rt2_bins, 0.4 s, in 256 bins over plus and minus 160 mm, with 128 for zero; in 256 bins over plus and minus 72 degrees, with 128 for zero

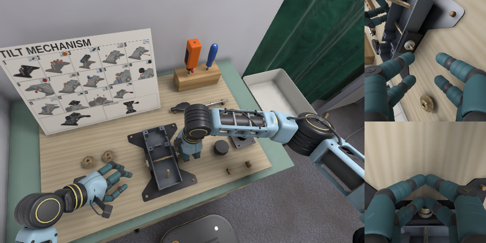R 446 24 47, 0 0 -100, -100 0 0, 0, tips 19 -6 130, 19 7 130, -19 5 130, -19 -8 131. L 416 249 76, 24 -68 -69, -50 53 -69, 27, tips 19 22 131, 19 -22 131, -19 -21 131, -19 22 131. Base. Camera 253 182 692, 42 -25 -87, -33 -94 11

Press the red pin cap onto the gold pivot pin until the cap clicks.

0 128 128 128 128 128 128 254 128 128 128 128 128 128 128 128 128 128 128 128 122 133 128 106 161 163 194 128 128 128 128 128 128 128 128 128 128 128 128 128 128 128
